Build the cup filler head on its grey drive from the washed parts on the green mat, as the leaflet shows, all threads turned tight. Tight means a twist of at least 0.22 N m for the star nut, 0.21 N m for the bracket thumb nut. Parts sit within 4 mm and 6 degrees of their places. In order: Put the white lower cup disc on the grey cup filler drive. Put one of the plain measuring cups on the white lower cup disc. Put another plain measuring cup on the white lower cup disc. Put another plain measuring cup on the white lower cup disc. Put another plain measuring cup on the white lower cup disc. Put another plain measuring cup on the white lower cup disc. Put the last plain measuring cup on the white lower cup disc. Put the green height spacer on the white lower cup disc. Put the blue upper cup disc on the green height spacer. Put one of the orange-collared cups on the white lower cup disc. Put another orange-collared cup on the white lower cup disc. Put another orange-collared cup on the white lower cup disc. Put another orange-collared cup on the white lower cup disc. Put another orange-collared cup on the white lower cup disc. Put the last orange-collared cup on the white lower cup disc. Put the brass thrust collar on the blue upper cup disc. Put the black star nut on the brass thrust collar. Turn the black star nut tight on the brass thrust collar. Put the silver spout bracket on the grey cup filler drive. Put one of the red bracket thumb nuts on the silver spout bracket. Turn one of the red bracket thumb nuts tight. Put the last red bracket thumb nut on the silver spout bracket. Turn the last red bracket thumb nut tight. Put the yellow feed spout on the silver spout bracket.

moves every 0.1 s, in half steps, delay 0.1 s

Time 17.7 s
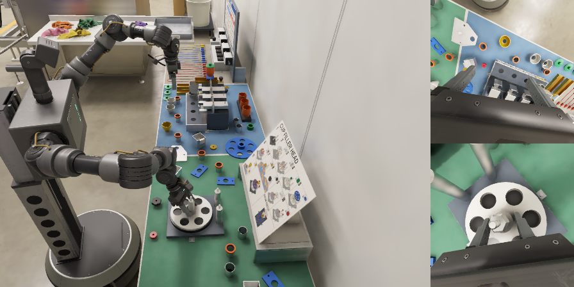C540 R482755444547586483465500406050e442659408 L447689601500600500475500597110e384618605

hold
R496474501
R487450506500502503510
R454444529504502510500
R417458551506504516500
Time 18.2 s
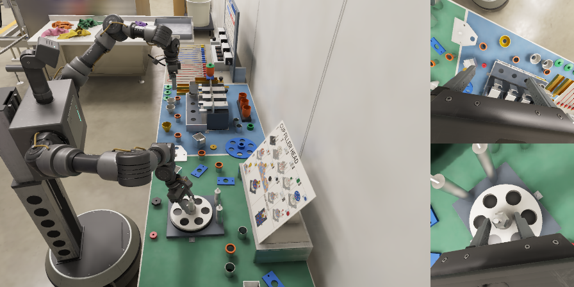C540 R479748446545588483464500407054e441653408 L447689601500600500475500597110e384618605

R396476569507504520500e505462549
R394490579508504522500e508466564
R401498591508504525500e507460584
R410500604510504526500e505466594
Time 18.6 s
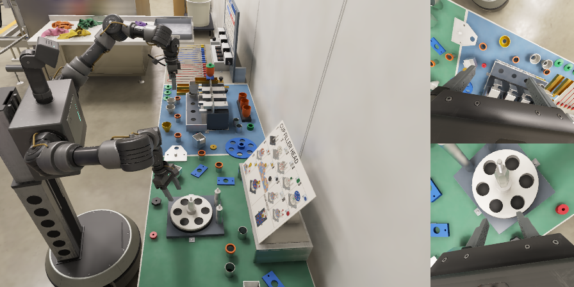C540 R460744459534593487462501408060e442648416 L447689602500600500475500597110e384618605

R425500615510504526500e506482595
R437500623510504523500e508498588
R446500627511504522500e505506588
R451500627511504522500e503512585
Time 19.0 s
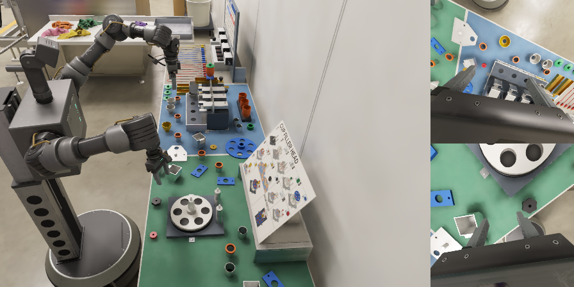C540 R445744485516598493459500409060e443644439 L447689602500600500475500597110e384618605

R453502629510504523500e501518584
R456506620511504522500e499526581
R467520590509504516500
R482530550505502509500
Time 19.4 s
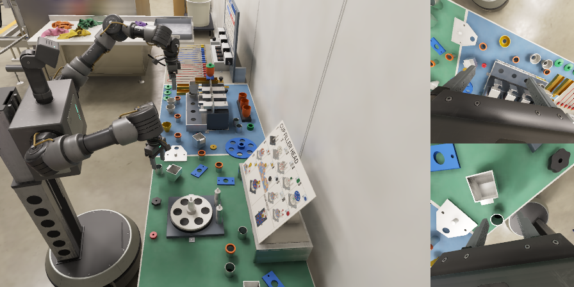C540 R436746508502600499456500410060e443648455 L447689602500600500475500597110e384618605

R493526519
hold
hold
hold
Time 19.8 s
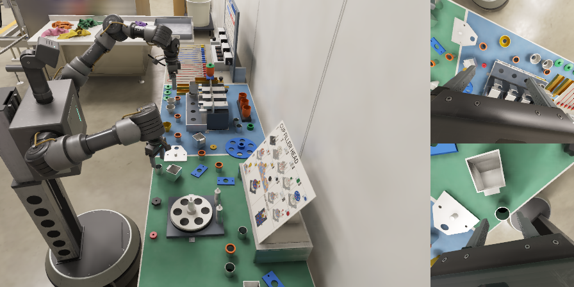C540 R435749511500600500456500410060e444651458 L447689601500600500475500597110e384618605

hold
R500522500
R499544498
R499554498
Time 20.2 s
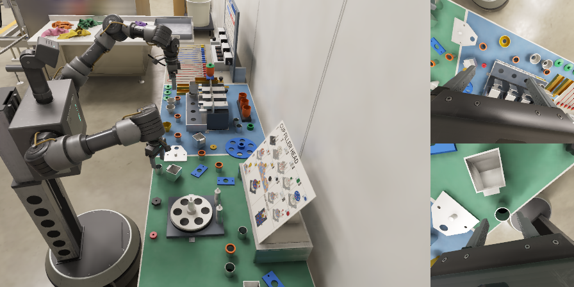C540 R435753511500600500456500410060e444655458 L447689601500600500475500597110e384618605

R500548500
R500532500
R500512500502500499500
hold
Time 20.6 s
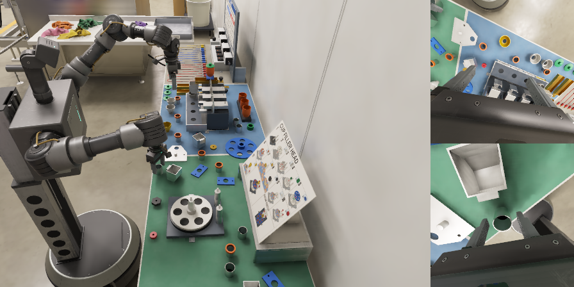C540 R435760511500600500456500410060e445660459 L447689602500600500475500597110e384618605

R497498500500500500460
R500498500500500500460
R500500500500500500460
R500500500500500500460
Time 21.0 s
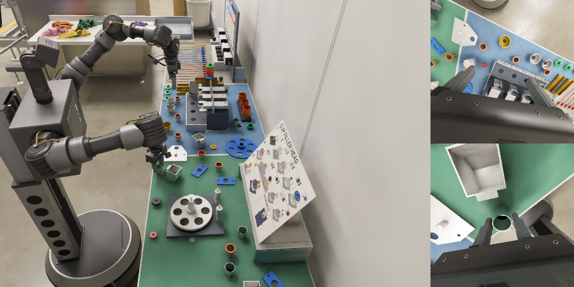C540 R435760511500600500456500410037e445660459 L447689602500600500475500597110e384618605

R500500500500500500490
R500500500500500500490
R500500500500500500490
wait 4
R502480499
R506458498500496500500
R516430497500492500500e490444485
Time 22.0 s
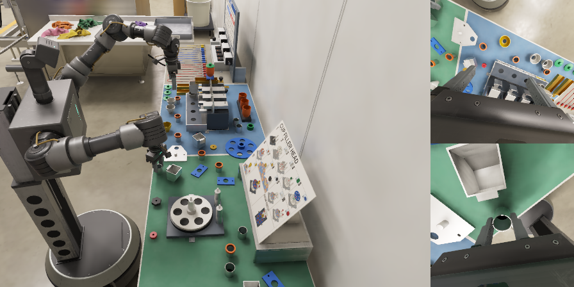C540 R435759511500600500456500410037e445659459 L447689602500600500475500597110e384618605

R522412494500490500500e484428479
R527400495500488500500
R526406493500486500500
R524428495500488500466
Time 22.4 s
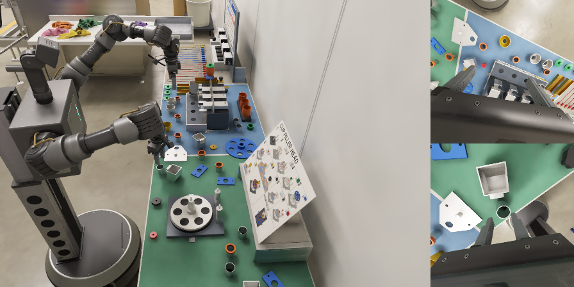C540 R439742510500600500462500407034e443646455 L447689601500600500475500597110e384618605

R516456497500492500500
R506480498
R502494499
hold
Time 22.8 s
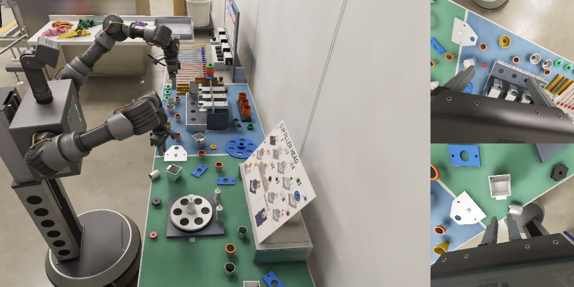C540 R443732509500600500468501405006e440639452 L447689601500600500475500597110e384618605

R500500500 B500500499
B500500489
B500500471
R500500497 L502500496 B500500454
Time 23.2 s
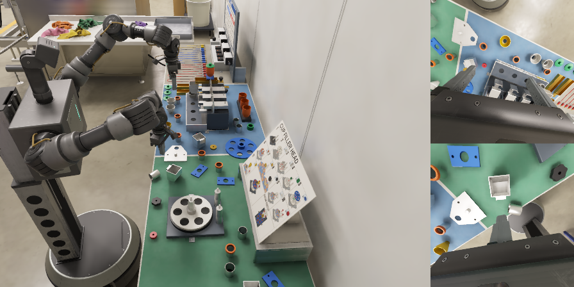C540 R443732507500600500466500406000e439639447 L449689599500600500477500597110e388618603

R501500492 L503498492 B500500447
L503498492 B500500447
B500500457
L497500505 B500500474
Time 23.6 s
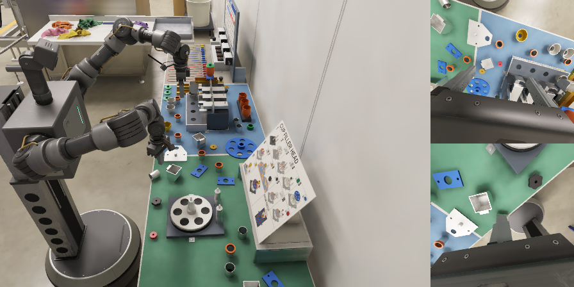C540 R443732487500600501452501412000e430639430 L464689577500600500492500600110e403618591

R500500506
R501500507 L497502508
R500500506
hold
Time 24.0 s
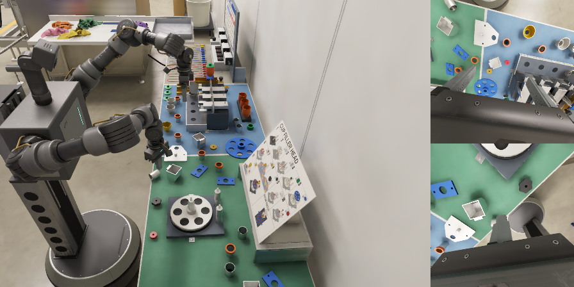C540 R443732484500600500449501414000e429639428 L466689574500600500495500600110e404618590

hold
R494506502502514506500
R486514512508530512500
R479522518517550520500
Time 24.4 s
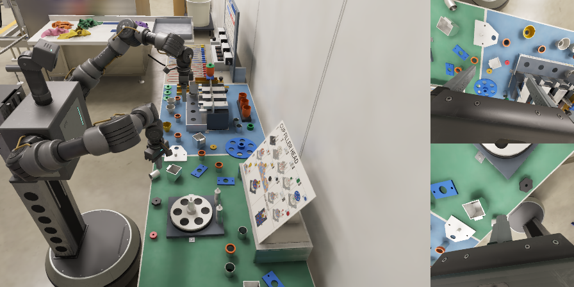C540 R442732485499600501447500415000e429640428 L465689574500600500495500600110e404618590

R477526522522564523500
R476530524528572523500
R475530527531574521500
R477530528534574515500e500572421
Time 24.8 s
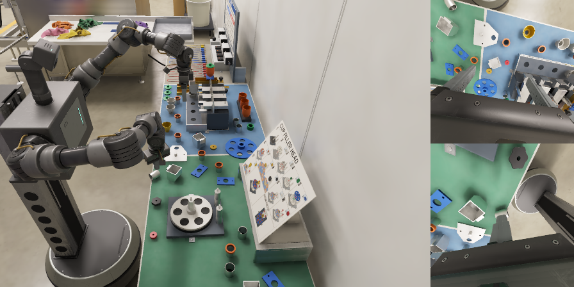C540 R437738490488597521414500450000e433656415 L466689574500600500495500600110e404618590

R480528528535574510540e494572423
R482528529536574505540e491578428
R484528527538574501540
R487526525537574497540
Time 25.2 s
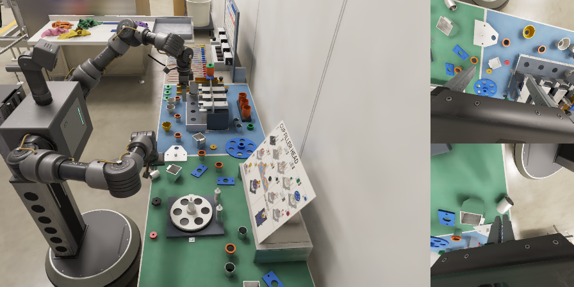C540 R434743495498589545400501493011e432667404 L465689574500600500495500600110e404618590

R488526523536574493532
R491526521534572487500
R492526518531570484500e510572542
R492518512524556485500e516546561
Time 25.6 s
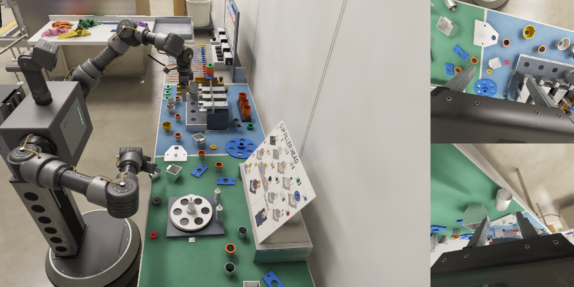C540 R431749500529575559410500544058e431683400 L466689574500600500495500600110e404618590

R494510508515538487500e519522568
R497504505508520491500e512508548
Re507500523
hold
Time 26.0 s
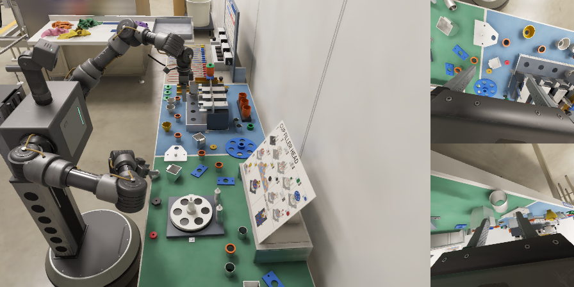C540 R430751502553564556427500569058e434690412 L466689574500600500495500600110e404617590

hold
hold
R501516502e493534482
R501530502e481566466
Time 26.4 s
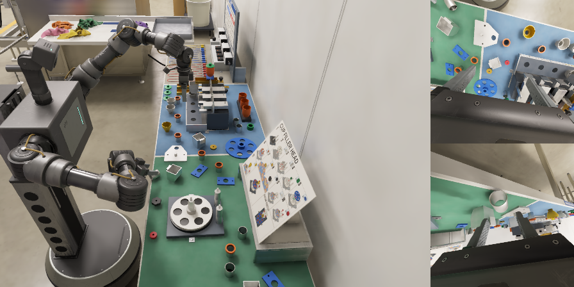C540 R430752502553564556427500569058e434689412 L466689574500600500495500600110e404618590

R500540500
R500536500
R500536500
R500532500
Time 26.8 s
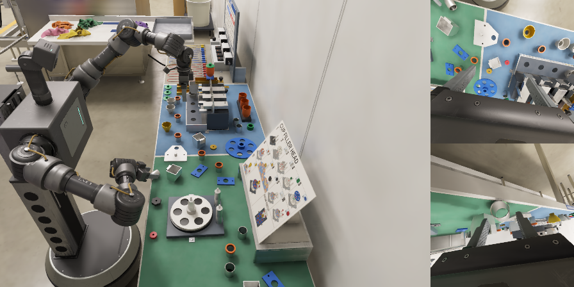C540 R430760502553564555427500569058e427708403 L466689574500600500495500600110e404618590

R500518500
R500506500
hold
R498500501501500502460
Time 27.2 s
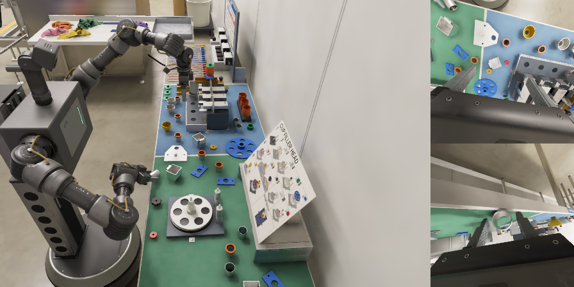C540 R431763502553564556427500569058e423714400 L466689574500600500495500600110e404618590

R498500501500500500460
R500500500500500500460
R500500500500500500460
R500498500500500500462
